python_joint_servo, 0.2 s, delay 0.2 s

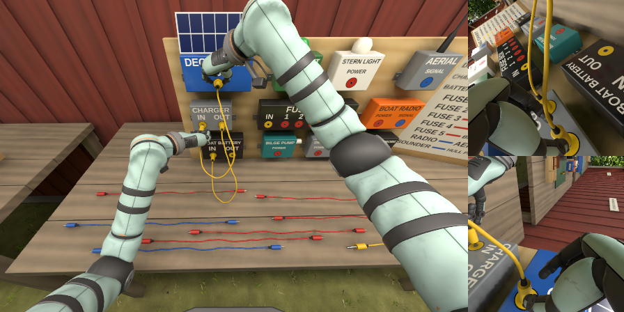R joints 89 20 -26 76 82 -92 -22, 628 44 387, 70 0 -71, 0 100 0, 13, tips 13 21 104, 13 57 105, 6 36 62. L joints 37 12 -3 109 56 -70 -73, 616 110 223, 96 2 -28, -2 100 1, 14, tips 13 -21 104, 13 -58 105, 6 -37 62. Torso joints 234. Base. Head 0 36. Camera 153 0 562, 72 0 -70, 0 -100 0
right.servo_j([1.552, 0.353, -0.450, 1.323, 1.433, -1.601, -0.383])
right.gripper.move(0.013)
right.move_thumb(0.013, 0.021, 0.104)
right.move_index(0.013, 0.057, 0.105)
right.move_middle(0.006, 0.036, 0.062)
left.servo_j([0.651, 0.215, -0.057, 1.900, 0.977, -1.214, -1.281])
left.gripper.move(0.014)
left.move_thumb(0.013, -0.021, 0.104)
left.move_index(0.013, -0.058, 0.105)
left.move_middle(0.006, -0.037, 0.062)
torso.move(0.234)
base.move(0.000, 0.000, 0.000)
head.move(-0.002, 0.631)

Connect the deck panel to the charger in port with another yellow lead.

right.servo_j([1.553, 0.353, -0.450, 1.324, 1.434, -1.602, -0.381])
right.gripper.move(0.014)
right.move_middle(0.006, 0.037, 0.062)
left.servo_j([0.642, 0.215, -0.059, 1.914, 0.976, -1.219, -1.275])
left.gripper.move(0.007)
left.move_thumb(0.013, -0.026, 0.104)
left.move_index(0.013, -0.054, 0.105)
head.move(-0.005, 0.628)
